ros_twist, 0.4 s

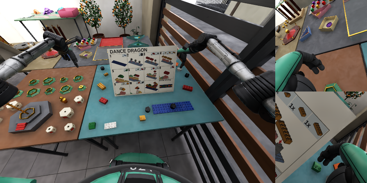R 720 -252 914, -2 1 -100, 91 42 -1, 59, tips 15 9 125, 24 83 126, 6 84 126, -10 40 66, -21 39 60. L 683 478 922, 1 -1 -100, -82 -58 0, 59, tips 15 -10 125, 23 -84 125, 6 -84 125, -10 -40 66, -21 -39 60. Base. Head 3 44. Camera 132 5 1299, 63 4 -77, 5 -100 -1

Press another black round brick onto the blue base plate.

right_twist: {linear: {x: 0.023, y: 0.009, z: -0.007}, angular: {x: 0.00, y: -0.02, z: -0.03}}
right_gripper: {position: 0.060}
right_thumb: {thumb_x: 0.000, thumb_y: 0.000, thumb_z: 0.000}
right_index: {index_x: 0.000, index_y: 0.000, index_z: 0.000}
right_middle: {middle_x: 0.000, middle_y: 0.000, middle_z: 0.000}
right_ring: {ring_x: 0.000, ring_y: 0.000, ring_z: 0.000}
right_little: {little_x: 0.000, little_y: 0.000, little_z: 0.000}
left_twist: {linear: {x: 0.000, y: 0.000, z: 0.000}, angular: {x: 0.00, y: 0.00, z: 0.00}}
left_gripper: {position: 0.060}
left_thumb: {thumb_x: 0.000, thumb_y: 0.000, thumb_z: 0.000}
left_index: {index_x: 0.000, index_y: 0.000, index_z: 0.000}
left_middle: {middle_x: 0.000, middle_y: 0.000, middle_z: 0.000}
left_ring: {ring_x: 0.000, ring_y: 0.000, ring_z: 0.000}
left_little: {little_x: 0.000, little_y: 0.000, little_z: 0.000}
cmd_vel: {linear: {x: 0.000, y: 0.000}, angular: {z: 0.000}}
head: {pan: 0.00, tilt: 0.00}
